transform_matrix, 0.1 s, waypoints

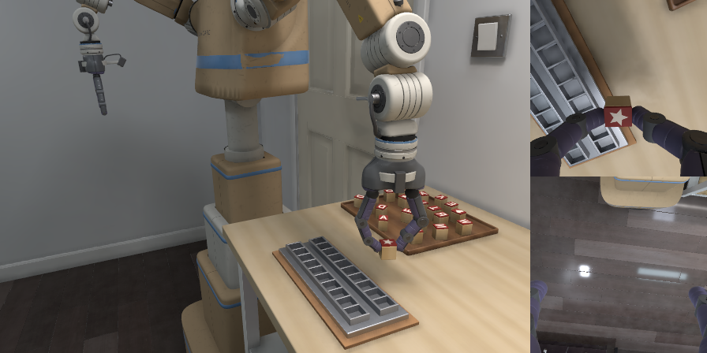R 388 -129 251, 0 0 -100, 0 100 0, 126, tips 0 -74 146, 0 74 147. L 17 672 85, 0 -1 -100, -89 46 0, 19, tips 0 18 145, 0 -18 146. Base. Camera 411 1083 395, -38 -86 -33, -91 42 -5
right matrix: -1.000 0.000 -0.002 0.388 0.000 1.000 -0.001 -0.129 0.002 -0.001 -1.000 0.251; gripper: 0.126; thumb: 0.000 -0.074 0.146; index: 0.000 0.074 0.147
left matrix: -0.461 -0.887 -0.002 0.017 -0.887 0.461 -0.006 0.672 0.006 -0.001 -1.000 0.085; gripper: 0.019; thumb: 0.000 0.018 0.145; index: 0.000 -0.018 0.146
base: 0.000 0.000 0.000

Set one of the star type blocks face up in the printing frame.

right matrix: -1.000 0.000 -0.001 0.388 0.000 1.000 -0.001 -0.129 0.001 -0.001 -1.000 0.251
left matrix: -0.132 -0.991 -0.002 0.063 -0.991 0.132 -0.002 0.723 0.002 0.002 -1.000 0.077; gripper: 0.004; thumb: 0.000 0.008 0.141; index: 0.000 -0.002 0.140
base: 0.000 0.000 -0.001
